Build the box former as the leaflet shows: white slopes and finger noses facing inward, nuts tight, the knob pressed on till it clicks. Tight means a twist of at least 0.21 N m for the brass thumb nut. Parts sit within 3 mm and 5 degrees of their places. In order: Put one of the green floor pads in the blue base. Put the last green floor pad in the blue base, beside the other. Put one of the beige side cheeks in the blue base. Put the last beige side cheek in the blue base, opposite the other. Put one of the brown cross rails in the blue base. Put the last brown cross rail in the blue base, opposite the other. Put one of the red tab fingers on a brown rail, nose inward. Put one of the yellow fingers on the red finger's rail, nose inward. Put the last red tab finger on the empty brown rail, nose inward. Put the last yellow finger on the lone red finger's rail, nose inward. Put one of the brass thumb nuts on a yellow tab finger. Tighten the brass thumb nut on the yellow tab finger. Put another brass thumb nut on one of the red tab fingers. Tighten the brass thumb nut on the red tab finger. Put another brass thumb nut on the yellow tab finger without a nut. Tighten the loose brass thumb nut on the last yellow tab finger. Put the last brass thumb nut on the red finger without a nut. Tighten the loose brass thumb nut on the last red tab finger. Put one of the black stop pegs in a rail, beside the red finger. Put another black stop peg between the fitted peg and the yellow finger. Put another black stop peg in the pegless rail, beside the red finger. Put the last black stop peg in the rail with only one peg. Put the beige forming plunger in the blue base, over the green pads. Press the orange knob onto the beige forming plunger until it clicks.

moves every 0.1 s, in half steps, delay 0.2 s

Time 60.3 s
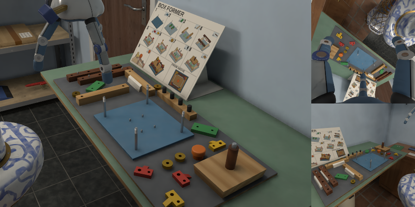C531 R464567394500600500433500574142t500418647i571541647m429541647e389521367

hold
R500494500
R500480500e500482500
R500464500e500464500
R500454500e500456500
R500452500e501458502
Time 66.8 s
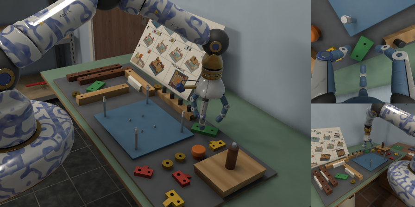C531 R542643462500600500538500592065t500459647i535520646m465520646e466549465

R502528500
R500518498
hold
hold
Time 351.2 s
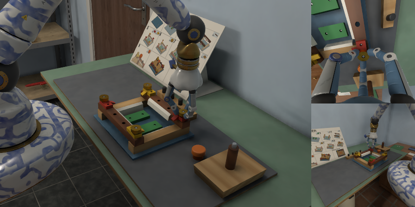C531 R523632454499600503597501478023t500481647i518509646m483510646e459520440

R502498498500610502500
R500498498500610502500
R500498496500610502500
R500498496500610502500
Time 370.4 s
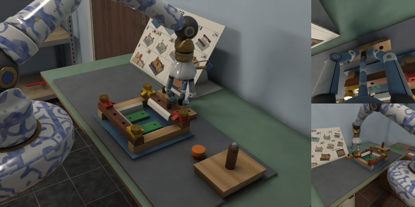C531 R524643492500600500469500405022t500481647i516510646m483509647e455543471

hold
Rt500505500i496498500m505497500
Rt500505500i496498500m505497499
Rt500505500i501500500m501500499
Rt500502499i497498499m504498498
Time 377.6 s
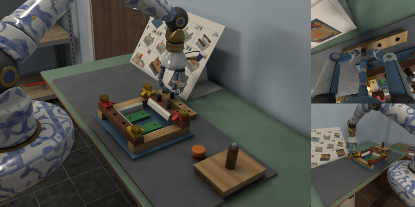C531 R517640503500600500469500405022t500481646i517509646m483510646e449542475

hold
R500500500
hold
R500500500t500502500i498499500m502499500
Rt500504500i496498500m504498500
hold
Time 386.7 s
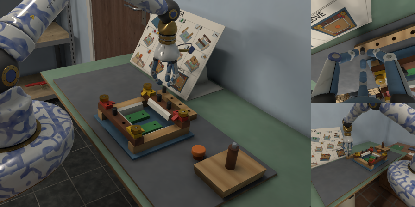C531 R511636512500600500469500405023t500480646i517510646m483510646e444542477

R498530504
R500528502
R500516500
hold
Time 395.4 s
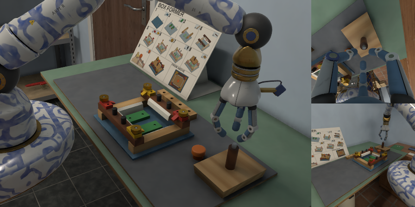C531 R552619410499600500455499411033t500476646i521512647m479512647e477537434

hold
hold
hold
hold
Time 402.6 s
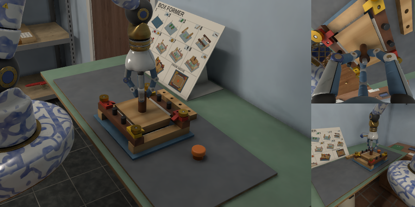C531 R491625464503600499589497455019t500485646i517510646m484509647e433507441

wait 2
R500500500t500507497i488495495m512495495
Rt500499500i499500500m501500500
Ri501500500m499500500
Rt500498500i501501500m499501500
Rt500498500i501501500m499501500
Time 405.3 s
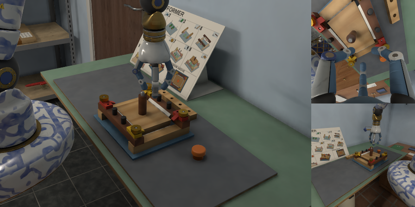C531 R504615453503600500589498454046t500469646i527516646m473515647e436507438

R571548440
R569548440500500500500
R569548440
R565548443500500500500
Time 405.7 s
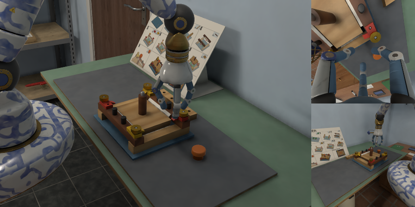C531 R517624442501600500589499454046t500469646i527516646m473515647e448513440

R561550449
R547544462
R528538476
R513526489
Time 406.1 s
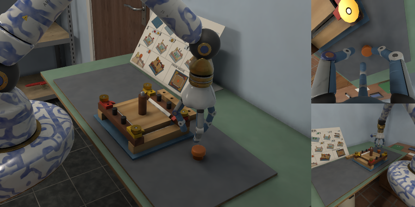C531 R531635431499600500589500454046t500469646i527516646m473515647e464523438

hold
hold
R498498500500500500500
hold
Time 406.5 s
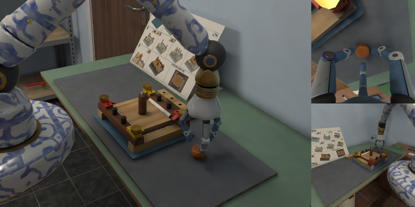C531 R534640429500600500589500454046t500469646i527516646m473515647e468528437

R500500500
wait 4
R498514500
R498528498
R498532498
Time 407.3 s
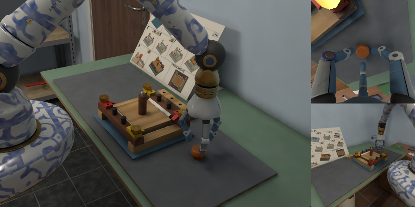C531 R533640429500600500589500454046t500469646i527516646m473515647e468528437

R500530500
R500518500
hold
hold
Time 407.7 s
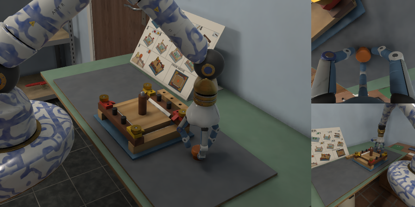C531 R533647428500600500589500454046t500469646i527516646m473515647e471531437

hold
Rt500502500i498499500m503498499
Rt500504500i496498500m505497499
Rm505497500
Rt500504500i496498500m504498500
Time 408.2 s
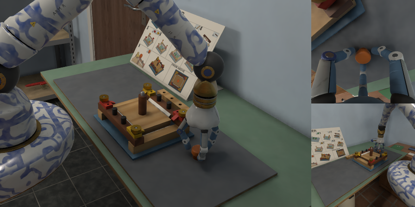C531 R533647428500600500589500454044t500470646i527515646m474515647e471531437

Rt500504500i496498500m504498500
Ri496498500m505498500
Rt500499500i499499500m502499500
Rt500509496i487492494m514492493
Rt500520491i476486486m525485485
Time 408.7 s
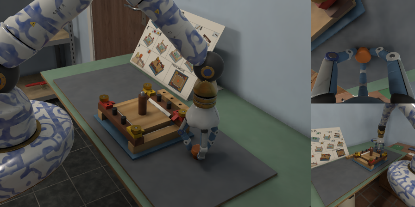C531 R533647428500600500589500454036t500474647i523513647m478513647e471531437

Rt500526487i468482479m532482478
R500496500i469483480m530483479
R498482504
R491464507m530482480
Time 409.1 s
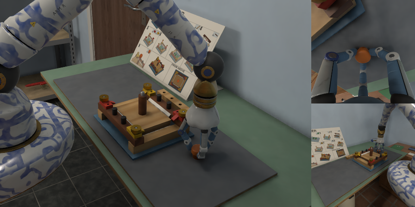C531 R533647428500600500589500454032t500476646i521512646m480512646e471531437

R476446520
R461436533
R448434546
R441438551
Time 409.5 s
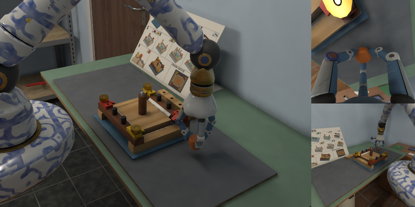C531 R530638431500600500589500454031t500476646i521512646m480512646e467526438

R437440555
R433442558
R433446558500500500500
R433448560
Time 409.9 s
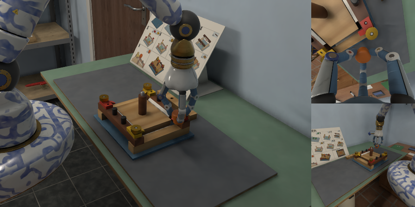C531 R517624443501600500589499454031t500476646i521512646m480512646e452515439

R433450560
R433452560
R439464553
R448482544
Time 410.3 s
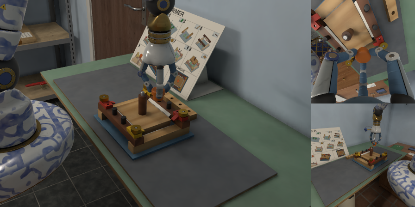C531 R500612457502600500589498454031t500476646i521512646m480512646e433506436

R467504531
R483520517m529481480
R494516505
hold
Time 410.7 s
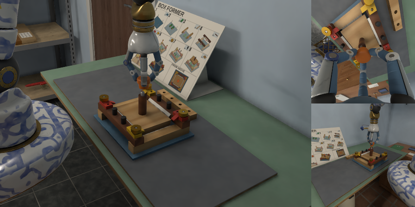C531 R492611464501600499589499454031t500476646i521512646m480512646e429504435

R500500500500500500500
hold
hold
hold
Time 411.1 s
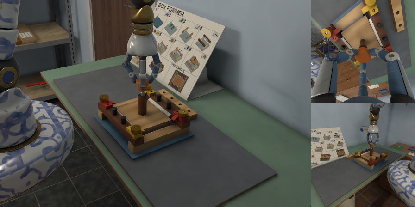C531 R492612464501600499589499454031t500476646i521512646m480511646e429505436

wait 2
R502502498
R502506496500500502500
R502508496
R500508498
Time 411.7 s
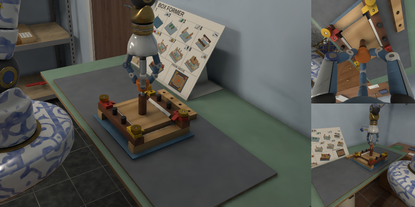C531 R492613464501600499589499454031t500476646i521512646m480511646e429505436

R498508500
R500510500
R500512500
R500512500
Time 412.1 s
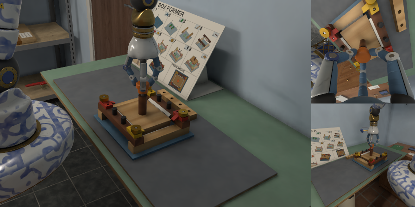C531 R492615464500600499589500454031t500476646i521512646m480511646e430505437

R500510500
R500510500
R500512500
R500516500
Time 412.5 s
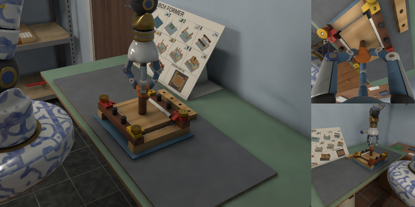C531 R492617464500600499589500454031t500476645i521512646m480511646e432506439

R500520500498500500500
R500524500m531483480
hold
hold
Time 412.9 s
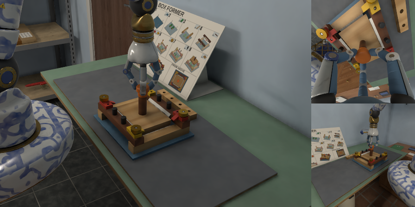C531 R492618464501600499589499454031t500476645i521512645m480512645e432506439

R500514500
R500506500
R500498500
R500492500
R500492500
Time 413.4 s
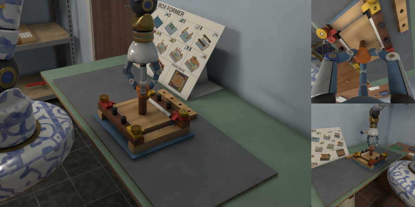C531 R492618464500600499589499454031t500476645i521512645m480512646e431506439

hold
hold
hold
hold
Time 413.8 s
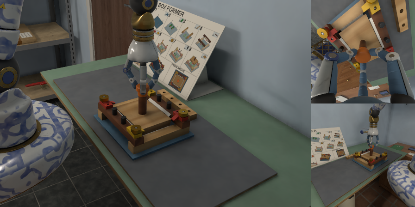C531 R492617464500600499589499454031t500476645i521512646m480512646e431506438

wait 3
R500500500
R500502500
hold
hold
R498498500
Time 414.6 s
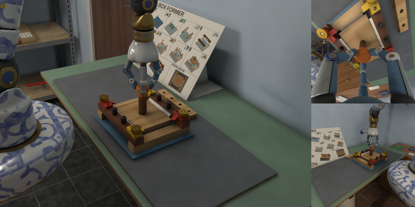C531 R492617464500600499589499454031t500476645i521512646m480512646e431506439

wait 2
Rt500518492i476487487m524486486
Rt500506498i491495497m509495497
R500498500t500499500i501500500m499500500
Rt500499500i501500500m499501500
Rt500499499i501501499m499501499
Rt500498499i501501499m499501499
Rt500494500i505503500m494503500
Rt500487501i511506500m488507500
Rt500483502i515508501m485509501
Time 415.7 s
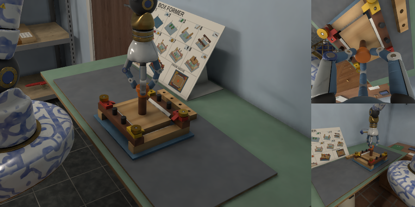C531 R492617464500600499589499454038t500473645i523514646m477514646e431506439

Rt500481501i517509501m484509500
Rt500481500i517510500m484509500
Rt500486500i513508500m486508500
Rm491505500
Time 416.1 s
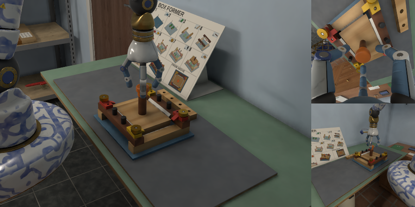C531 R492617464500600499589499454081t500450647i542524647m459524647e431506439

hold
Ri502501500
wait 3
R500498500
R500484500
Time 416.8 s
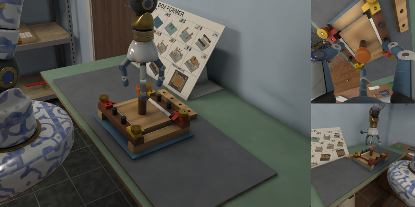C531 R492617464500600499589499454099t500442647i550529647m450529647e431506439

R500464500
R496442498
R491428493
R471426481
